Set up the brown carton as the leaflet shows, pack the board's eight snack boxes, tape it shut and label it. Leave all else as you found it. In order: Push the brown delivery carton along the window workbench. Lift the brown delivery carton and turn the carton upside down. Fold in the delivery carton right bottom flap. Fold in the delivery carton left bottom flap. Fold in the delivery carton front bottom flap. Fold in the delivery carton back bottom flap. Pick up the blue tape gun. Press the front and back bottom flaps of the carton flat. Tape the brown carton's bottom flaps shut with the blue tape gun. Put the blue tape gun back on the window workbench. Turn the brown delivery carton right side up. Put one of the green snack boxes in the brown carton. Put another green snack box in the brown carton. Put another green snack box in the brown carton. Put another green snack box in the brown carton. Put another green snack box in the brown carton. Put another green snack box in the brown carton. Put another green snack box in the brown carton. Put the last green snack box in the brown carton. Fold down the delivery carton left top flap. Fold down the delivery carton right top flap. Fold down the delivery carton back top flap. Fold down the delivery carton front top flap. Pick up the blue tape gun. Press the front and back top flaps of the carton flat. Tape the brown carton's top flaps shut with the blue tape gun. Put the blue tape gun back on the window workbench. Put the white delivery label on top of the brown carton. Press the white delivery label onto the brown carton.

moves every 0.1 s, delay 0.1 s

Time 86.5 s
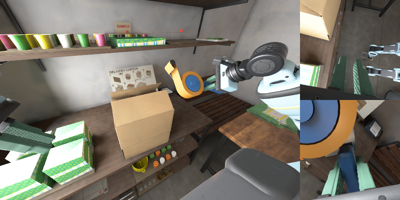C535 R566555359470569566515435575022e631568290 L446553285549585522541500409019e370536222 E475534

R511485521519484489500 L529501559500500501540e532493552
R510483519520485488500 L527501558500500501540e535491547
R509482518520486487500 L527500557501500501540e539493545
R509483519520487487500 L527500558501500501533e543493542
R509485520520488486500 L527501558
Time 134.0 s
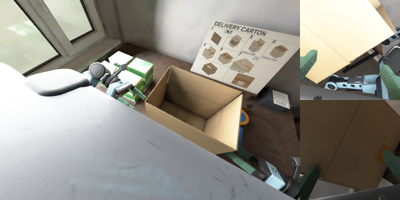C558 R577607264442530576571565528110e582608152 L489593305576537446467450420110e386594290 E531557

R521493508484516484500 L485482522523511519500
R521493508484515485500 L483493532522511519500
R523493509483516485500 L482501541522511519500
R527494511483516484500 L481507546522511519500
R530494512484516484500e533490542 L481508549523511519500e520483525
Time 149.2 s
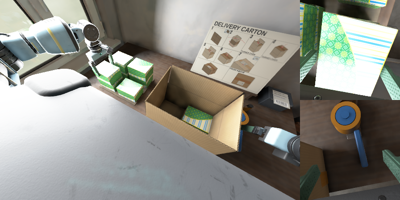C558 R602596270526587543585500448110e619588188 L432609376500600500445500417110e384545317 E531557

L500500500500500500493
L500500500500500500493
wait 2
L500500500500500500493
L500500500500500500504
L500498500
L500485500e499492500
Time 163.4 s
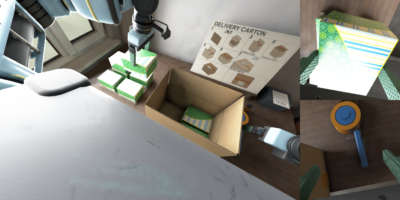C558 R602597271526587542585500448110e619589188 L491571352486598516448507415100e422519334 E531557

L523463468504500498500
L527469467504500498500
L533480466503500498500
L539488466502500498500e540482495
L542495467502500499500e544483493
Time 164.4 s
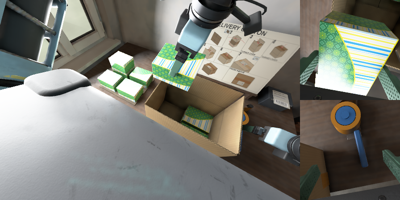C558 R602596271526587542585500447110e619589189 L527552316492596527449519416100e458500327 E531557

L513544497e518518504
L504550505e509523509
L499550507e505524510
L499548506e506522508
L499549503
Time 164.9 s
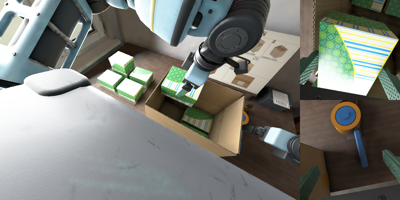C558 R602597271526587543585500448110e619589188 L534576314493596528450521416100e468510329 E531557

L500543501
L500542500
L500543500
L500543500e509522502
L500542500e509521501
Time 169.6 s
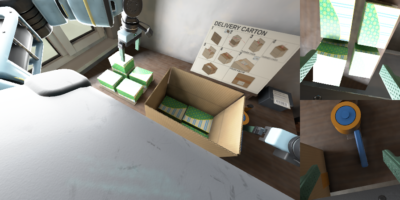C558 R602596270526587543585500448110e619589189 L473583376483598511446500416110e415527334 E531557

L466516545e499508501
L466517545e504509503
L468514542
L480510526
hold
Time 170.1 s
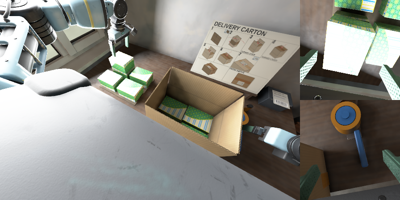C558 R602597271526587543585500448110e619589188 L454592400483598510447499415110e415532335 E531557

L502499501
hold
hold
hold
L501500500
L501500500
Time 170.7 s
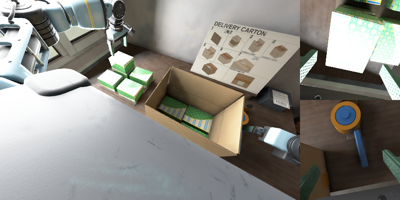C558 R602597271526587543585500448110e619589188 L453593402482598511446500416110e415532335 E531557

hold
hold
L500513501500501500500
L499525501500502500500
L499530500
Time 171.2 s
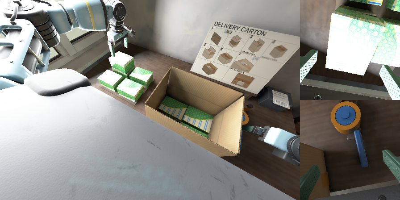C558 R602597271526587543585500448110e619589189 L453596402483598511446500416110e416533336 E531557

L499526500
L500523500
L500520500
L500512501
hold
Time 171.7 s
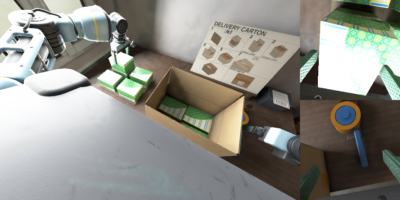C558 R602597271526587543585500448110e619589189 L453609402483598511445500416110e416539336 E531557

L500500500
L500500499500501500500
hold
hold
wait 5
L499500500500500500493
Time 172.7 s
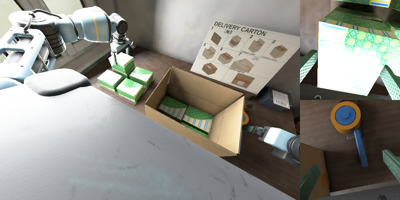C558 R602597271526587543585500448110e619589189 L452609402483598512444500417110e416539336 E531557

hold
L500500500500500500493
hold
L500500500500500500493
hold
L500500500500500500493
hold
L500492500
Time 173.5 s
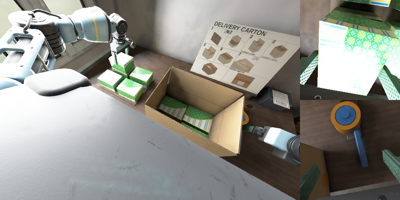C558 R602597271526587543585500448110e619589189 L452609402483598512444500417100e416539336 E531557

L500478500e498488499
L501474500
L500484499
hold
hold
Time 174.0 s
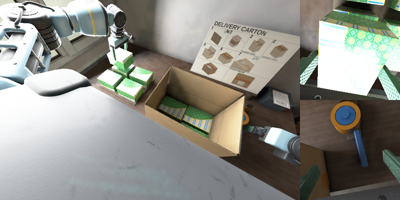C558 R602596270526587543585500448110e619589189 L452601402483598512444500417100e415535336 E531557

hold
L498485481
L495470461
L498462453
L506465454499499501500
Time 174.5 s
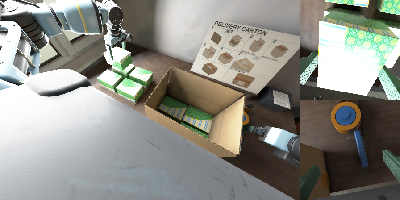C558 R602596270526587543585500448110e619589188 L451593392483598512444501417100e408533332 E531557

L519468458498499501500e494486495
L528470462497500501500
L533471464497500502500
L536472466497499502500
L537473467
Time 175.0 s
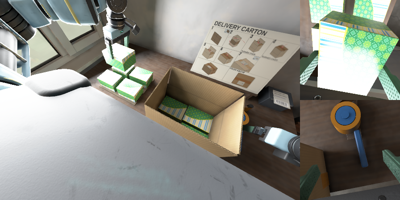C558 R602596270526587543585500448110e619589189 L463577370481598509445496417100e405526330 E531557

L538473467498500501500e526481506
L538473466497500502500e530480506
L538473466497499502500e532480505
L538474467e531475501
L537473467498500501500e532470497
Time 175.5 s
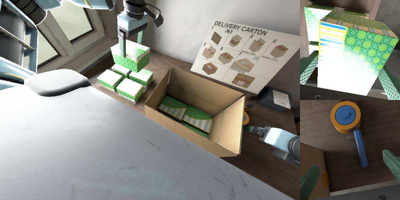C558 R602596270526587542585500448110e619589189 L483563353478597504446491416100e419517333 E531557

L536476465497500502500e535475497
L536480463497499502500e535481497
L535484460498499501500e534483496
L533491457498499501500e534488496
L531495455498500501500e534488494
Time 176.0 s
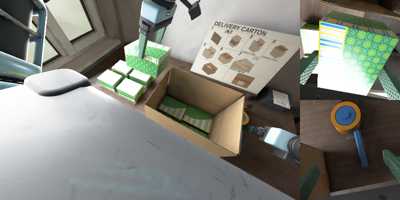C558 R602596271526587543585500448110e619589189 L502553333475597500447487416100e437505331 E531557

L530498454497500502500e534491494
L530498453497500501500e535491492
L530501453497499501500e536492490
L528506455498499501500e536494489
L524514458498499501500e533499491
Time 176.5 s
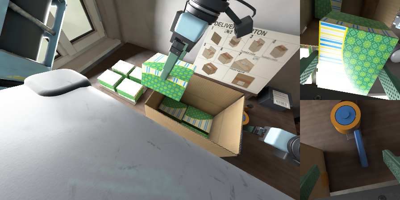C558 R602597270526587542585500448110e619589188 L518552308473596496449482416100e456500327 E531557

L514531470498500501500e523510499
L503545484e512517506
L496552493e506524511
L494552497e504529513
Re501498499 L495551498e504530512
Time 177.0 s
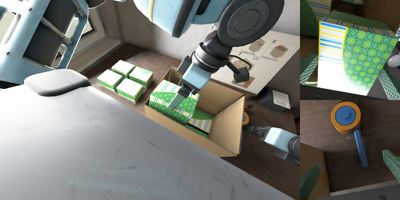C558 R602596270526587542585500448110e619588188 L522573296472596494449480416100e467505327 E531557

L497547499e506525508
L498545499e507524506
L499546499e509526505
L500544500e509523503
L500544500e508524503
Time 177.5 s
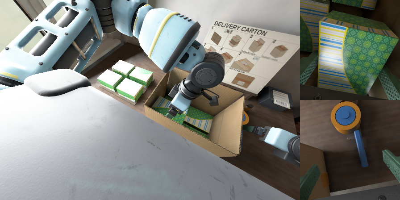C558 R602596270526587543585500448110e619588188 L521599295472596494449480417100e471520331 E531557

L500543500e508525502
L500540500e508524501
L500533500e507520500
L500524500e504515500
L500512500e502507500
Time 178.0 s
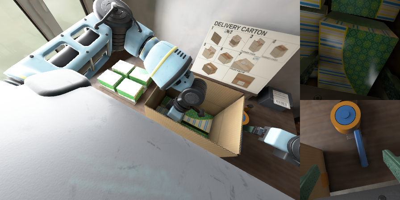C558 R602597270526587542585500448110e619588188 L521620295472596494449480417100e476533332 E531557

Le501502500
hold
hold
L500502500499500501510
hold
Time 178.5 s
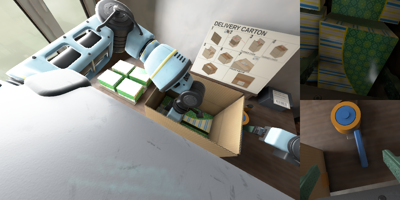C558 R602596270526587543585500448110e619588188 L521622295472596495449480416100e476534332 E531557

L500502501
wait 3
L500499500
L503486501
L507469502499500500500
L509455502500500497500e492474499
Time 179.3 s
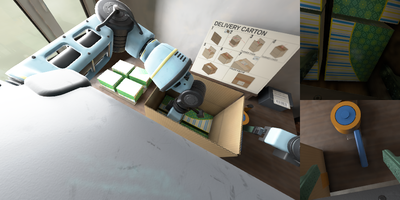C558 R602596270526587542585500448110e619588188 L522619296472596495449480416110e476533332 E531557

L508450501500500496500e490469498
L507447502501500495500e487469498
L507447502501500495500e485471498
L507445503501500495500e487472496
L506447503501500495500e486474496
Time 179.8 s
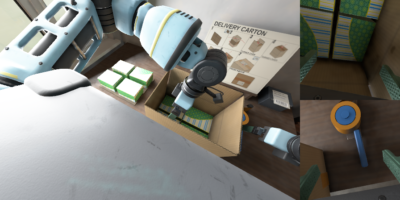C558 R602597271526587542585500448110e619588188 L526593297480598496447485416110e470518331 E531557

L501450509501500494500e479476497
L495454517502500494500e473479499
L483471529501500495500e464492505
L474485539501500495500e454501509
L468497543501500495500e450507509
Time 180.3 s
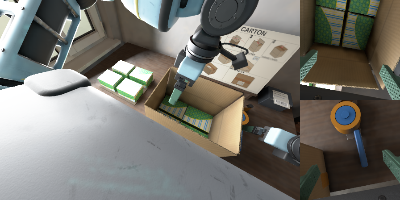C558 R602597271526587543585500448110e619588189 L525568305490600498446493416110e457507331 E531557

L467499543501500496500
L467501543501500496500
L466508541501500497500
L465517537501500498500e458517500
L464526532501500499500e461518498
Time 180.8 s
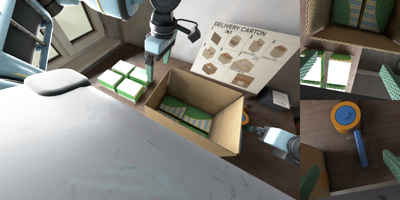C558 R602597271526587543585500448110e619588188 L507569328499600499446499416110e431514335 E531557

L465533527501500499500e463521497
L465539523
L465541522
L465541521
L466541521
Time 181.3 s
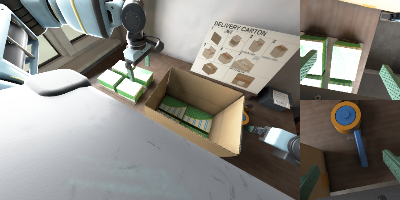C558 R602596270526587543585500448110e619588188 L488587342500600500446500416110e412526333 E531557

L466542521
L466542521e477517490
L468538519e482512491
L480523512
L493508504
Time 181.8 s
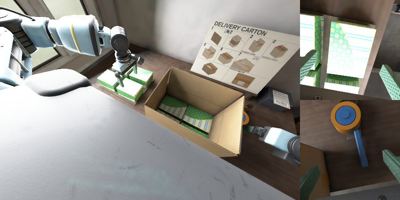C558 R602596270526587543585500448110e619588188 L470609353500600500446500416110e399536328 E531557

L500500500
hold
L500502500
L500512500500498500500
L501524500500496500500
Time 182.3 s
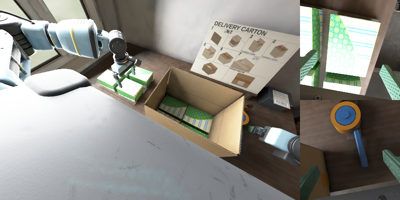C558 R602596270526587543585500448110e619588188 L468611354500600500446500416110e398537328 E531557

L501528500500496500500
L500526500500497500500
L500523500
L500520500
L500512500
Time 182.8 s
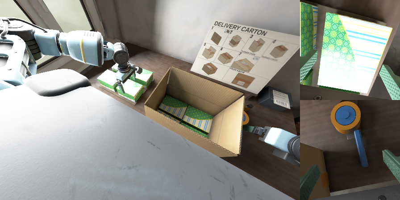C558 R602596270526587543585500448110e619588188 L468624354500600500450500413110e401541329 E531557

hold
hold
hold
L500500500500500500493
hold
L500500500500500500493
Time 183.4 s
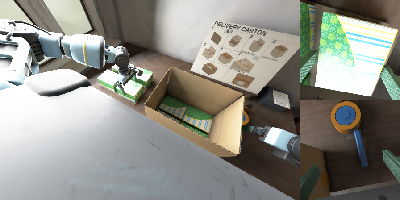C558 R602596270526587543585500448110e619588188 L468627354500600500450500413109e401542330 E531557

L500500500500500500493
hold
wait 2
L500500500500500500493
L500492500500500500504
L500479500e495490497
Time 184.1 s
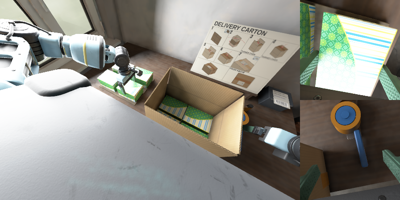C558 R602596270526587543585500448110e619588188 L468627354500600500450500413100e401542330 E531557

L501475500
L500485500
L500496500
L500499500
hold
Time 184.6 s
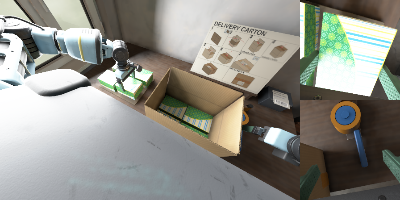C558 R602597271526587542585500448110e619588188 L468620354500600500450500413100e400539329 E531557

hold
hold
L506477496
L513454493
L518444490502500499500
L520448488502501499500e507480502
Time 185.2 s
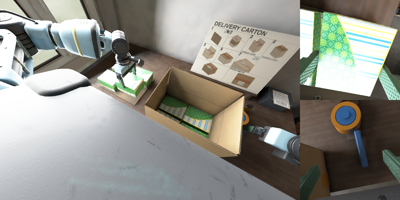C558 R602597271526587543585500448110e619588188 L472608352500600501451501413100e400537329 E531557

L522450488502501499500e509480503
L523452487502500498500e511479503
L524451487503500498500
L524452487503500499500
L524452486502500499500
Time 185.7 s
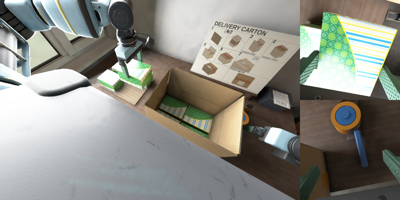C558 R602596270526587543585500448110e619588188 L483581345503600506450506414100e405526330 E531557

L524453486502501498500e518475501
L525454486503501498500
L528456484503500498500
L534466479502500498500
L539475476502500499500e535476500
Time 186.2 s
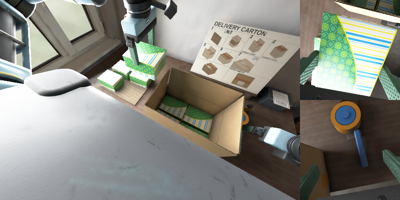C558 R602597271526587542585500448110e619588188 L498557337506599510450512414100e416513331 E531557

L543487472502500499500e541477499
L545494470502500499500
L545498470502501499500
L545500470502501498500
L545499470e547489492
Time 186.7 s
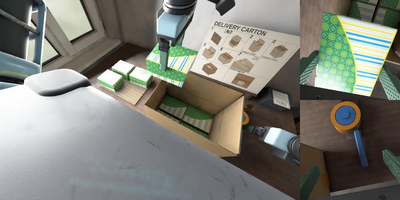C558 R602597270526587542585500448110e619588188 L521552322508599514450516415100e439503330 E531557

L545499470501500499500e548487487
L545499469502500499500e548490485
L545499469e548493483
L545500470501500498500e547495480
L544505472501500498500e546499479
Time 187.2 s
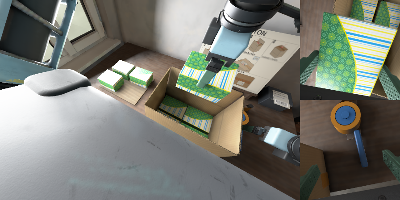C558 R602596271526587543585500448110e619588189 L545552305509598516450518415100e465498323 E531557

L538519478502501499500e539507484
L530532485e532513490
L519545494e522520499
L511550501e516522503
L505552504e511525507
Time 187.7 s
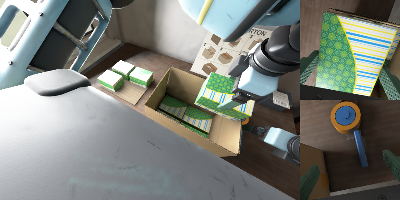C558 R602597271526587543585500448110e619588189 L562568296510598518450521416100e485503316 E531557

L504550503e510524506
L502547502e509521504
L501545501
L500543500
L500539499
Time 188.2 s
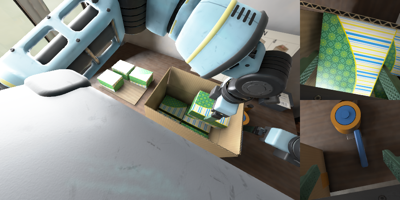C558 R602596270526587543585500448110e619588188 L563593297510598518450521416100e491515318 E531557

L500532499
L500523500e504511500
L501512500e503505499
L500504499e501500499
hold
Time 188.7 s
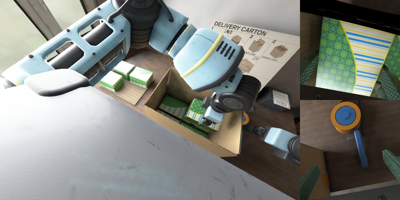C558 R602596270526587543585500448110e619588188 L563607298510598518450521416100e494523319 E531557

hold
L501500500500500499510
hold
L500500500500500500500
hold
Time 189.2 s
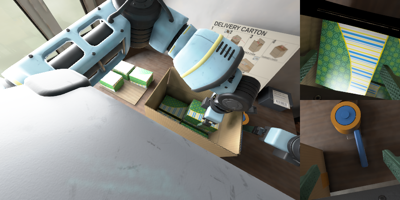C558 R602596270526587543585500448110e619588188 L563607297511598518450521416110e494523319 E531557

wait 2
L499497500
L497483497
L495466495499500501500
L492453495497501502500
L489448497496501503500e483473502
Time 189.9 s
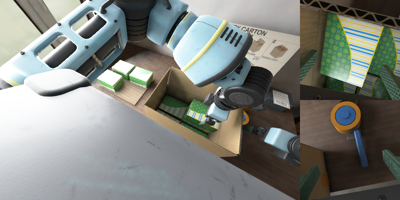C558 R602596270526587543585500448110e619588188 L562597296510598517450520416110e492519319 E531557

L487447498495501503500e482474502
L485448499495501504500e480477502
L477455507495502504500e473481507
L467467516495501503500
L460480525496501502500
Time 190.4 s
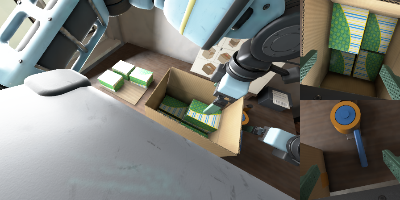C558 R602597270526587542585500448110e619588188 L552571297505600508446509416110e481507322 E531557

L456491531498501502500
L455500534498500502500e451504518
L456501533498500502500e450503514
L455500533
L455500533499501501500
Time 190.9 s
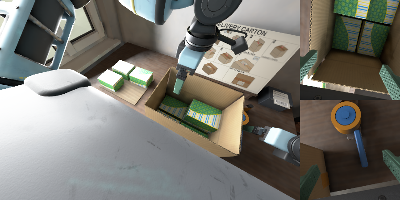C558 R602596271526587543585500448110e619588188 L529567314503600503445504416110e456507331 E531557

L455501533498501502500
L455501533498500502500e454510502
L455506532e454511499
L454511531499500501500e454516498
L454517530e455519496
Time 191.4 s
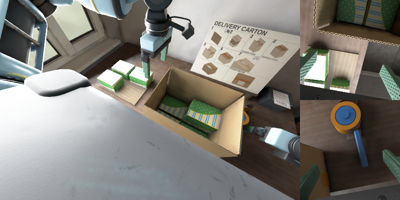C558 R602596270526587543585500448110e619588188 L504569332501600501445501417110e429513334 E531557

L455522529e458518493
L455528527e460522492
L455526526e461521489
L455527526e464520487
L455527527e468520486
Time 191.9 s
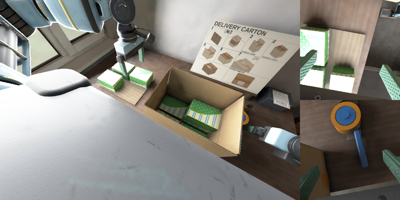C558 R602596270526587543585500448110e619588188 L480582347501600500444500417110e406524330 E531557

L455526527e470518485
L455526527e473516484
L455527527
L455527527
L455528527
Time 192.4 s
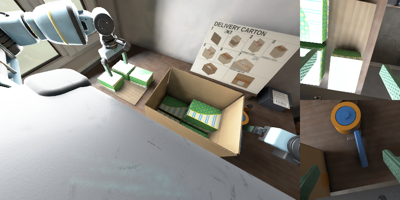C558 R602597271526587543585500448110e619588188 L456597362500600500444500417110e391534323 E531557

L455526527
L455526527
L458525525
L474516515
L491505505
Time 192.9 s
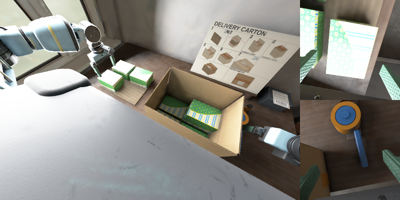C558 R602597271526587543585500448110e619588188 L432611375500600500445500417110e385540317 E531557

hold
L501499500
hold
hold
L501513500500498500500
L501525500500496500500
